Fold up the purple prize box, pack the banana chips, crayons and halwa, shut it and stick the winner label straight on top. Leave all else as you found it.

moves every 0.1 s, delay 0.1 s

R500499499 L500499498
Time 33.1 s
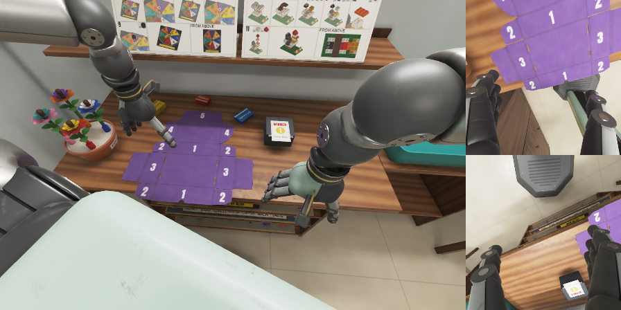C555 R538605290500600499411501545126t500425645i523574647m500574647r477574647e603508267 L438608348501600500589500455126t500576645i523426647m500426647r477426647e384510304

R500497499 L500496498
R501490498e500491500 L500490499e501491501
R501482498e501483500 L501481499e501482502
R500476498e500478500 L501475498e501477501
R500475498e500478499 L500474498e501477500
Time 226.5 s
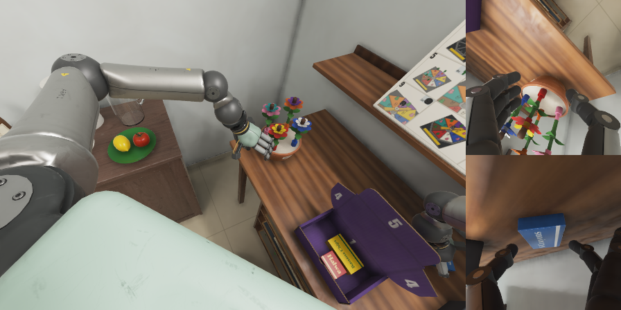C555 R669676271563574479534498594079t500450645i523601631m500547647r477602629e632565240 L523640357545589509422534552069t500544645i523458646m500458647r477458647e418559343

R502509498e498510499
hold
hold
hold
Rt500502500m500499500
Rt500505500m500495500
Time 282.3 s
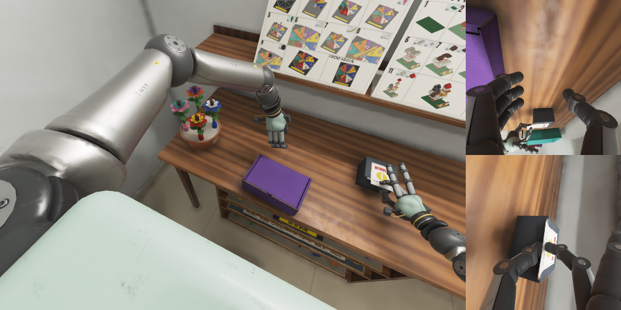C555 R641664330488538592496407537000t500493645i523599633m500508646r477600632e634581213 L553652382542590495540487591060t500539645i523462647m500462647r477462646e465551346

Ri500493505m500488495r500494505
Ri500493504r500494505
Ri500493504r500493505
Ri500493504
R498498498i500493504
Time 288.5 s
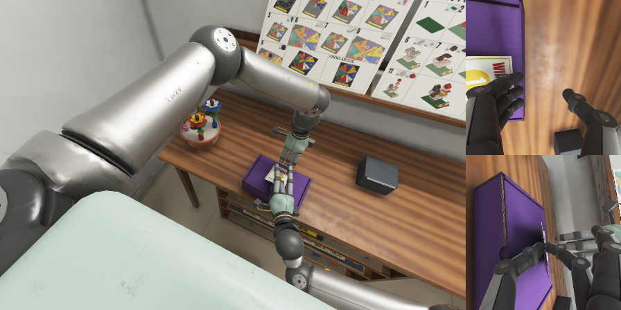C555 R538657331502531595523407529000t500494644i523578645m500507646r477586642e602618231 L559654361510599512553485583060t500539645i523462647m500462647r477462646e489544337

R499503499 L488507488e494500503
R499503498 L492509492
L497510495
L498511497
L498511498
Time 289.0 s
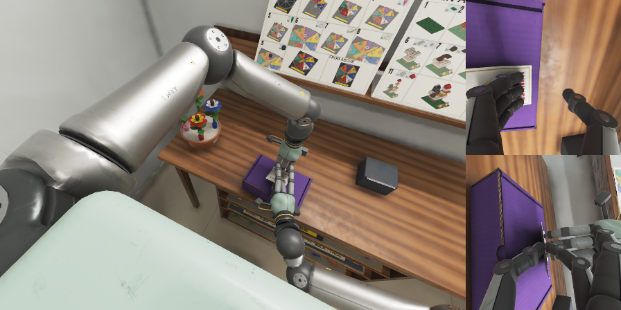C555 R539658331502531595523407529000t500494644i523578645m500507646r477586642e602618231 L555659357510599512553485583060t500539645i523462647m500462647r477462646e487545339

hold
hold
L499507500i500498501m500498501r500499501
hold
Rt500505498m500491496
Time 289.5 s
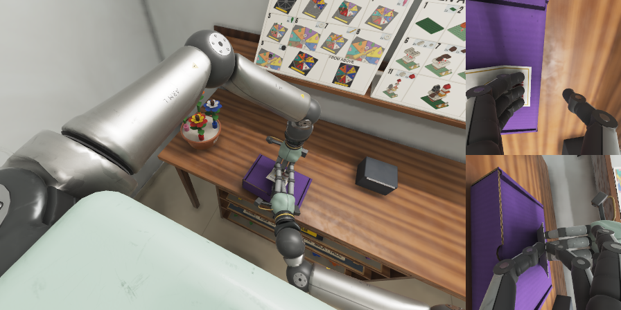C555 R539658332502531595524407529000t500494644i523578645m500507646r477586642e602618231 L555661357509599511553486583059t500539645i523463646m500463646r477463646e488547339

R499498500t500502500m500497499 Li500497502
R499497500t500499500m500501500 Lm500497501
R500496500 Lr500499501
R500496501t500499500m500501500 Li500497502m500497501
R500496501t500499499m500501500 Lr500499501
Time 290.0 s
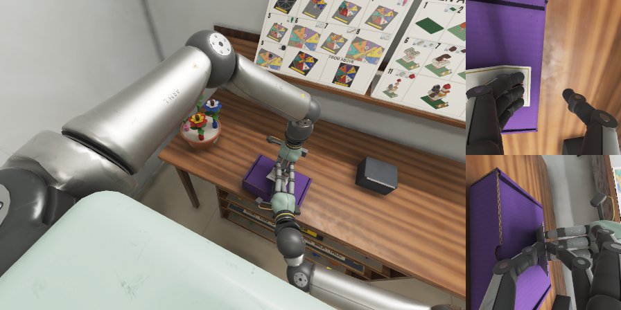C555 R540657332502531595523407529000t500492645i523578645m500508646r477586642e602618231 L555661357509599511553486583059t500539645i523463646m500463646r477462646e488547339

R500496501t500497499m500503500 Li500496502m500497501
R500496501t500492499i500508496m500507500r500505496
Rt500487499i500514493m500510500r500509494 Lm500497501r500499501
R499498500t500487500i500514492r500510493
Rt500488500i500516490r500511492
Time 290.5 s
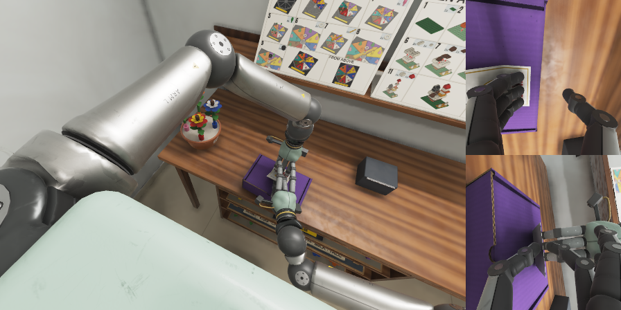C555 R540656333502531595523407529011t500485644i523584642m500514646r477589640e603617232 L555660357509599511553486583059t500539645i523463647m500462647r477462647e488547339

Ri500512491r500506495 Li500496501
Ri500509493 Lm500496501
Rt500497501i500505496r500505496 Li500495501
R499500499t500499501 Lr500499500
R496499496t500501501
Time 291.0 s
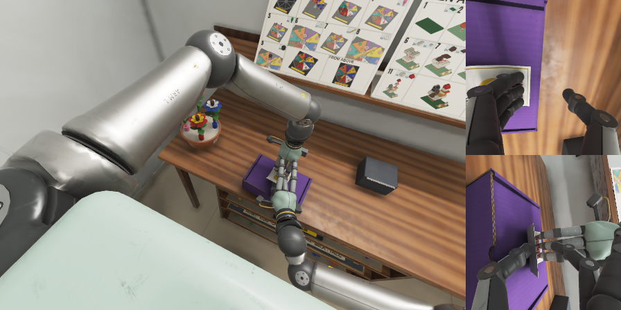C555 R540655333502531595523407529027t500474644i523601630m500519646r477600632e603617232 L555660357509599511553486583059t500539645i523463647m500462647r477462647e488547339

R494499493t500502501e496503501
R492500492t500503501e496503501
R492499491t500504500r500502498e495504499
R492496489t500504500e494505497
R492495489e494505497 Li500495501
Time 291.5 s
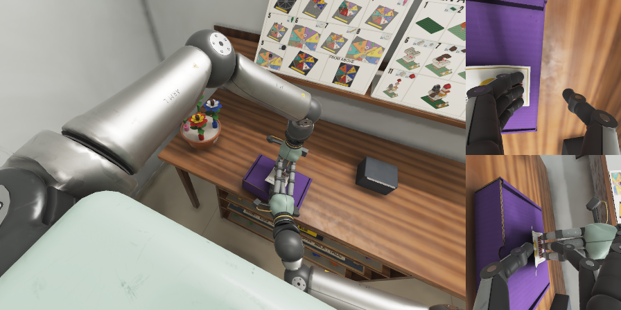C555 R537655329502531595523407529025t500476645i523602629m500519646r477601631e602619231 L555660357509599511553486583060t500539645i523462647m500462647r477462647e488546339

R495497494e496502499
Lm500496500
R499500500
hold
R499499500
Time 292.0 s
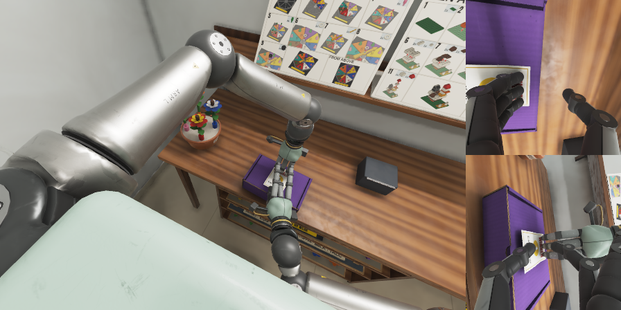C555 R535654326502531595523407529022t500479645i523602629m500519646r477601631e600620230 L555660357509599511553486583060t500539645i523462646m500462646r477461647e488546339

hold
Rt500499500m500501501 Lr500501500
R504495494t500496500m500505501
R511489486499500499500t500492500m500508500
R518487482497500499500t500490500m500510500
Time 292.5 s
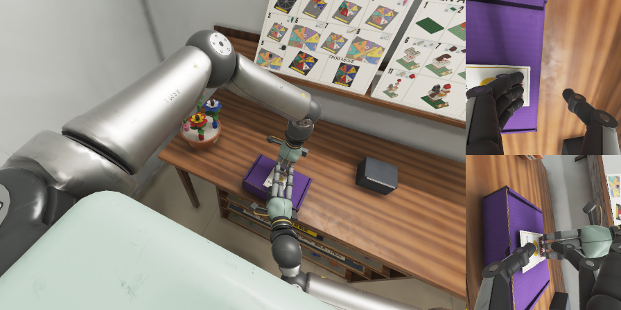C555 R536652325502531595523407529026t500477645i523602629m500521647r477601631e603619228 L555660357509599511553486583060t500539645i523462646m500462646r477462647e488546339

R523488484496500499500t500488500m500511500e524485488
R526491488495500499500t500488500m500512500e526481490 L497502497
R527492491495500500500t500490500e527478490 L496493496i500494501m500496501
R527493491494500500500m500506500e528474489 L492491490i500494501
R527493490493500501500 L488495482i500500499m500502500
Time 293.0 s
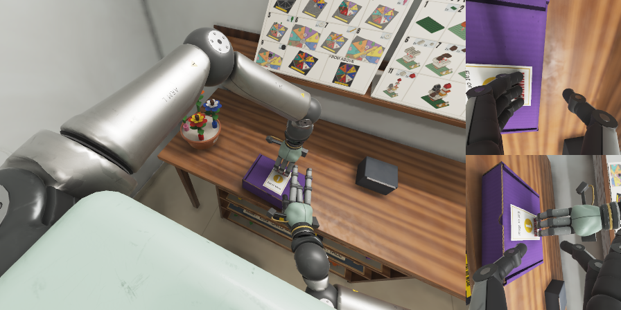C555 R548647317503538592522410536054t500464645i523602629m500535647r477601631e613611222 L554659356509599511554486583063t500539645i523459647m500459647r477462647e486545339

R525492489494500501500 L489504483i500504499
R525491488495500501500 L494511492m500503499
R525493488497498499500 L498510498
R526495490499497495500 Lm500501500
R519497493 L498500499i500501501
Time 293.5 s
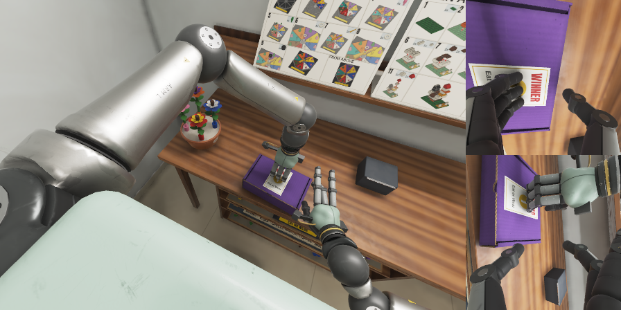C555 R563644312502547588523414545059t500460645i523602629m500538647r477601631e627595213 L551661351509599512553485583060t500539645i523461646m500461646r477462646e484545341

R507499498500499498500 L497492496i500501501m500501501r500499500
L493491490
L488496483
R498499498 L489505485e492510504
L495511493e495516503
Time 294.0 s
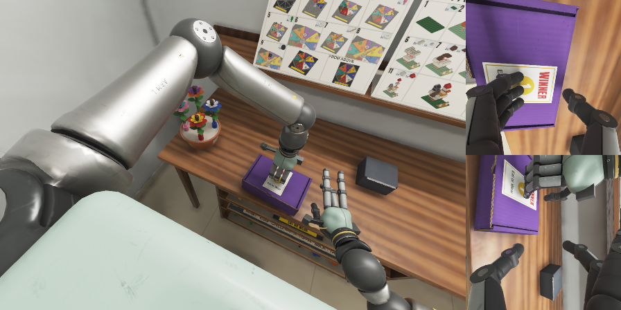C555 R568643310502547588518413546059t500460645i523602629m500538647r477601631e630590208 L548659346510599512553485583060t500539645i523462647m500462647r477462646e481543341

L498510498
Lm500499500
L499499498
L497492496
L493491490i500498500
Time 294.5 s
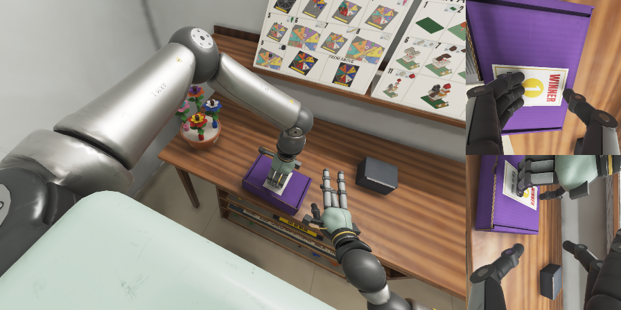C555 R568643310502547588518413546059t500460645i523602629m500538647r477601631e630590208 L546661344509599512553485583059t500539645i523463646m500463646r477462646e480546342

L488496483i500499500
L489505485
L495511493
L499510499
hold
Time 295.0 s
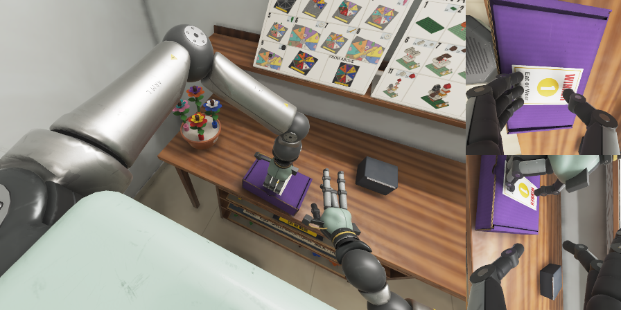C555 R568643310502547588518413546059t500460645i523602629m500538647r477601631e630590208 L543661339510599512553485583060t500539645i523462646m500462646r477462646e477546343

hold
Li500500501
L499504500
R499500501
Lr500500501
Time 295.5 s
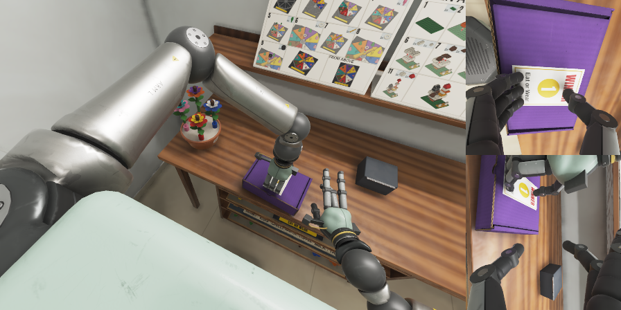C555 R568643310502547588518413546059t500460645i523602629m500538647r477601631e630590208 L543661339509599511553486583059t500539645i523462646m500462646r477462646e478547343

Lm500499501
hold
hold
L499494501i500499501
L498483502501499498500t500502500i500498501m500497501r500498500
L491473508499496496500t500503500i500498500r500497500
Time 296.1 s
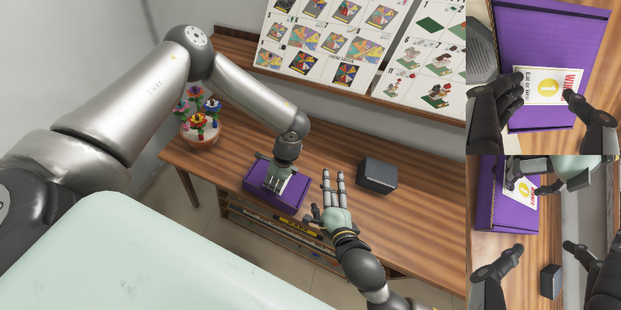C555 R568644310502547588518413546059t500460645i523602629m500538647r477601631e630590208 L543658339510599512553485584061t500539645i523461647m500461647r477462647e476544343

L481472515497493494500t500502501m500499500r500498500
L476471520496490492500t500504500i500496499m500497499r500496499e452484509
Re501497504 L474474522495489491500t500502500i500499500m500499499r500499500e450487506
L474474523495489491500t500504500i500496500m500496500r500496500
L475474522495489492500t500502500i500499500m500498500r500499500
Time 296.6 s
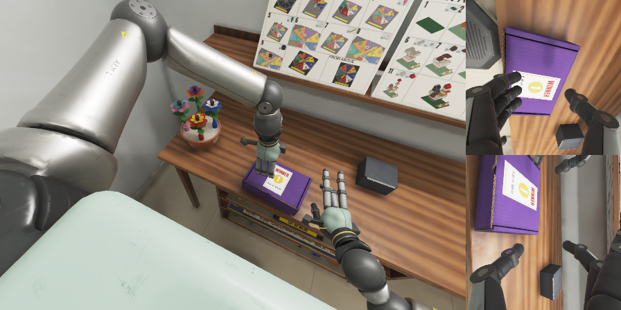C555 R568643310502547588518413546059t500460645i523602629m500538647r477601631e630590209 L533645348521598507537485592066t500543645i523459647m500459647r477459647e457538347

L475475521495489492500t500505500i500496500m500495500r500496500
L478476520495490492500t500506500i500495500m500495500r500495500
L485485512497494495500t500505500i500495500
hold
hold
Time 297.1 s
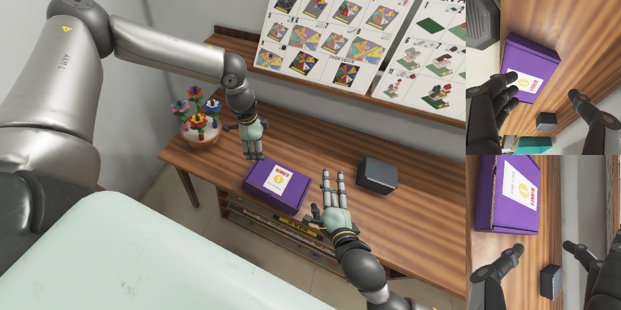C555 R568644310502547588518413546059t500460645i523602629m500538647r477601631e631590209 L523634358532595504520489597078t500549645i523453647m500453647r477453647e433536346

hold
hold
hold
hold
hold
